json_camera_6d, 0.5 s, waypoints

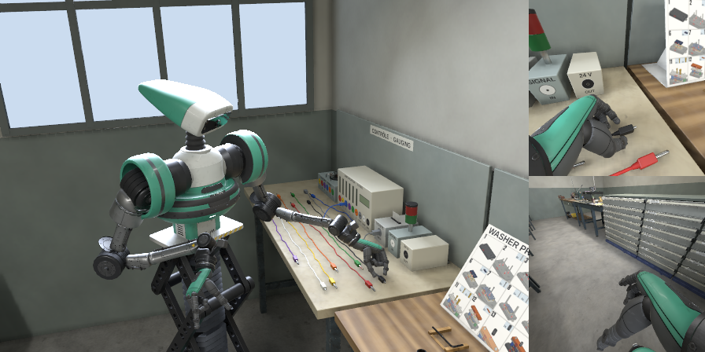R -150 403 1275, 47 87 -16, -70 25 -67, 72, tips 15 -12 123, 15 106 124, 6 43 74, -10 40 66, -22 39 60. L 413 347 1586, 19 93 -30, -97 12 -23, 14, tips 15 -26 125, 15 -67 126, 6 -44 75, -10 -40 66, -21 -39 60. Base. Camera 850, -5 -95 -30
{"right": {"position": [-0.150, 0.403, 1.275], "rotation": [0.543, -0.424, -0.725, -0.697, 0.255, -0.670], "gripper": 0.072, "thumb": [0.015, -0.012, 0.123], "index": [0.015, 0.106, 0.124], "middle": [0.006, 0.043, 0.074], "ring": [-0.010, 0.040, 0.066], "little": [-0.022, 0.039, 0.060]}, "left": {"position": [0.413, 0.347, 1.586], "rotation": [0.179, -0.335, -0.925, -0.965, 0.122, -0.231], "gripper": 0.014, "thumb": [0.015, -0.026, 0.125], "index": [0.015, -0.067, 0.126], "middle": [0.006, -0.044, 0.075], "ring": [-0.010, -0.040, 0.066], "little": [-0.021, -0.039, 0.060]}, "base": [0.000, 0.000, 0.000]}

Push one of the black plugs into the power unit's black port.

{"right": {"position": [-0.150, 0.403, 1.276], "rotation": [0.543, -0.424, -0.725, -0.697, 0.255, -0.670], "gripper": 0.071, "thumb": [0.015, -0.012, 0.123], "index": [0.016, 0.106, 0.124], "middle": [0.006, 0.043, 0.074], "ring": [-0.010, 0.040, 0.066], "little": [-0.021, 0.039, 0.060]}, "left": {"position": [0.415, 0.358, 1.584], "rotation": [0.194, -0.335, -0.922, -0.960, 0.129, -0.249], "gripper": 0.008, "thumb": [0.015, -0.033, 0.125], "index": [0.015, -0.061, 0.126], "middle": [0.006, -0.044, 0.074], "ring": [-0.010, -0.040, 0.066], "little": [-0.021, -0.039, 0.060]}, "base": [0.000, 0.000, 0.000]}
